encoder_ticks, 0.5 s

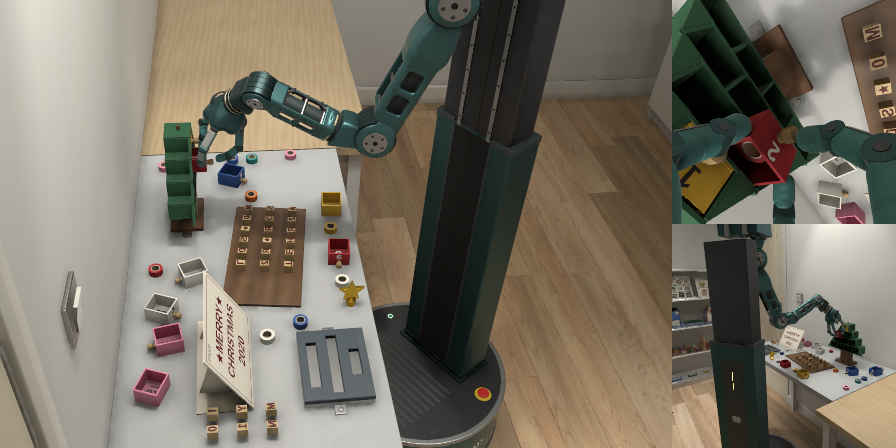R joints 42 15 102 -30 -73 -124, 421 -362 204, 30 -20 -93, 9 98 -18, 45, tips 0 -37 152, 17 10 148, -31 18 152. Torso joints 782. Base. Camera 1169 900 1228, -51 -56 -64, -76 65 4
2521,2222,3211,1711,1220,633,45,0,-37,152,17,10,148,-31,18,152,782,0,0,2048

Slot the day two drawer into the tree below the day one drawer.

2521,2222,3211,1711,1220,633,66,0,-45,152,33,19,151,-38,22,152,782,0,0,2048
